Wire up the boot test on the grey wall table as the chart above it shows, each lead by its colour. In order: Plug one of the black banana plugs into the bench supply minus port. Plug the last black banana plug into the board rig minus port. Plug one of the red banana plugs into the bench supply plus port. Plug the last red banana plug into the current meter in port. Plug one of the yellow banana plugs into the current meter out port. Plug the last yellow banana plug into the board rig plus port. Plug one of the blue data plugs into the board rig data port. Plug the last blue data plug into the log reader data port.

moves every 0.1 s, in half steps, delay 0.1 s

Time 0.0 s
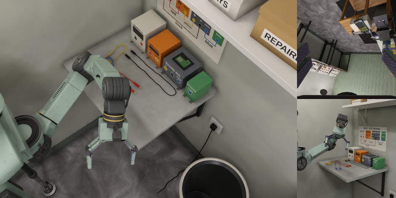C560 R478728324493572431597521512120e449741428

hold
B504497503
B513489509
B525479517
B533473522
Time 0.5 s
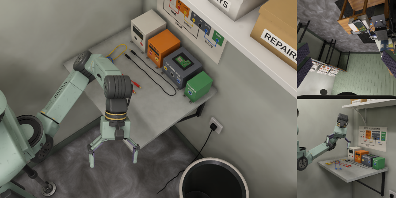C560 R482727326494572431597521514120e450741428

B534472523
B527478518
B514488509
hold
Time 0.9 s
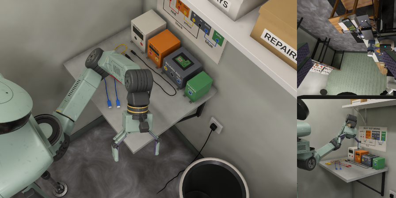C560 R499728331498572430596521519120e460741432

hold
hold
hold
hold
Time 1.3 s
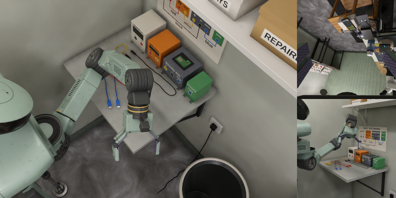C560 R498728331498572430596521519120e461741432

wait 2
R496496496498498504500
R489488489492496508500e492496504
R483482481487494511500e486492505
R477474475483490517500e480488507
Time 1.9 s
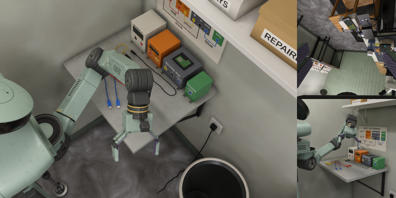C560 R497727330497570429595524520120e460740433

R474466470479488525500e475488509
R470456466474486531500e471486510
R470448464470482536500e467486510
R470438462465478544500e461484512
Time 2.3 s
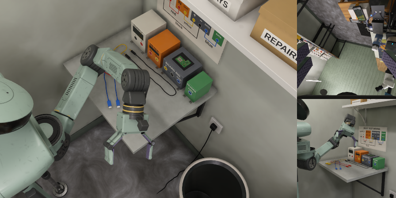C560 R493721325494561421589539523120e456737434

R474428462461476552500e455482511
R484420465459472560500e451480511
R496416470456470568500e449478509
R511412477452466575500e445478509
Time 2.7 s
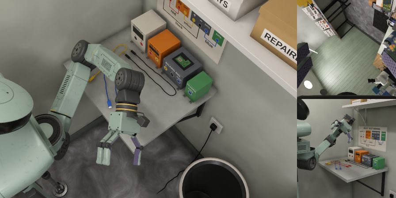C560 R487705317492533406562576521120e447733436

R531414486449462581500e442478507
R554420501447458589500e438476502
R575432518445456593500e438474498
R594450537442454597500e438474496
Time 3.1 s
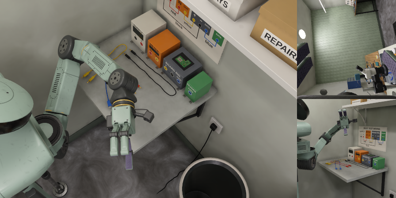C560 R491690313506503400514599504120e434727437

R603468558438452597500e438478496
R596482576435454590500e440490501
R583498593435456582500
R576522609435456582500
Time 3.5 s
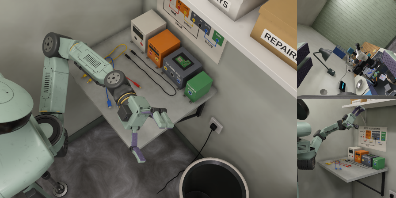C560 R510681322544480412455579459120e422722436

R579550633431450586500e440510503
R575582659429444590500e440512501
R566614684425436592500e434512498
R546638711423428588500e428508494
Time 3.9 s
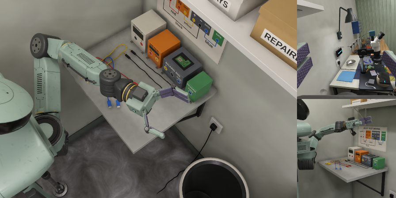C560 R528690350585486449449506414120e410724437

R522648744421418578500e427506488
R494652776422406568500e425504484
R456652786425398556500e427502480
R416646770429396544500e431502476
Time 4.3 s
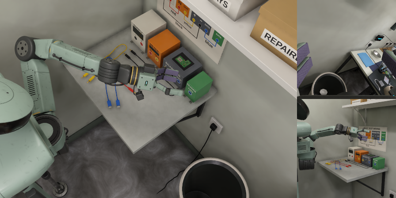C560 R534715391598520492504448415120e395727436

R386636738438400534500e437500474
R368624701446406529500e445500475
R358610664454412525500e453498475
R358596630461420520500e459500478
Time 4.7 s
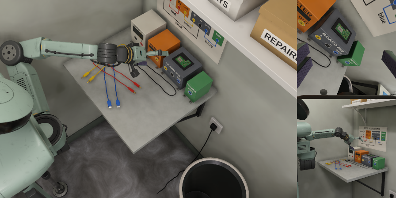C560 R517745443575555537565429473120e381728431

R368580601469430516500e467498480
R383564575475440513500e473496482
R403550555481452511500
R428536536487464509500
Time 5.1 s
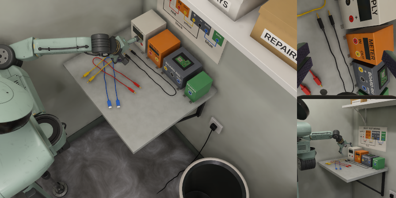C560 R486765470539576551572440535120e373729427

R451524523492476506500
R477510511496488504500
R492502504
hold
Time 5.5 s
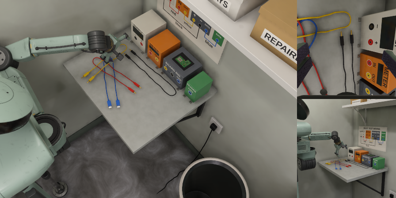C560 R475771475527581552566445551120e370729425

hold
R504504502498500502460e508508508
R506508504492500504460e515520519
R512516509486498507460e528528532
